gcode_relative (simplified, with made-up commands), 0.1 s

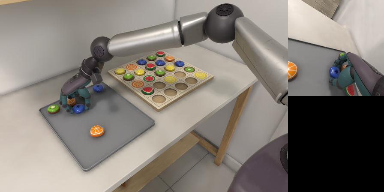R 634 335 769, 0 0 -100, 34 94 0, 35, tips 15 19 124, 24 69 125, 6 70 125, -9 40 62, -21 40 56. Camera 53 424 1256, 66 -41 -62, -53 -85 0

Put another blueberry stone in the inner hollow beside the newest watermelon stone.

G91 G1 X-0.4 Y-6.8 Z10.2 A-0.1 B0.1 C-1.0 S20.3
M100 (thumb) -0.4 -1.6 0.5
M100 (middle) 0.1 0.9 0.4
M100 (ring) 0.0 0.0 -1.3
